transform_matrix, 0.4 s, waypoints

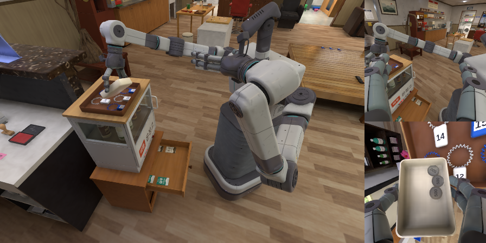R 805 -166 1103, 28 26 -92, -64 -67 -39, 84, tips 0 -53 146, 12 49 146, -12 49 147. L 484 137 1311, -5 -99 -12, -100 5 -2, 126, tips 0 75 145, 12 -74 147, -12 -74 147. Camera 807 577 1526, -31 -66 -69, -91 42 0
right matrix: 0.719 -0.636 0.282 0.805 -0.695 -0.669 0.263 -0.166 0.021 -0.385 -0.923 1.103; gripper: 0.084; thumb: 0.000 -0.053 0.146; index: 0.012 0.049 0.146; middle: -0.012 0.049 0.147
left matrix: -0.027 -0.998 -0.049 0.484 -0.115 0.052 -0.992 0.137 0.993 -0.022 -0.117 1.311; gripper: 0.126; thumb: 0.000 0.075 0.145; index: 0.012 -0.074 0.147; middle: -0.012 -0.074 0.147

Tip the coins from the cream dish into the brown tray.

right matrix: 0.588 -0.761 0.275 0.819 -0.781 -0.447 0.435 -0.179 -0.208 -0.471 -0.857 1.096; gripper: 0.070; thumb: 0.000 -0.030 0.145; index: 0.012 0.031 0.145; middle: -0.012 0.030 0.146
left matrix: -0.028 -0.998 -0.049 0.484 -0.116 0.052 -0.992 0.137 0.993 -0.023 -0.117 1.311
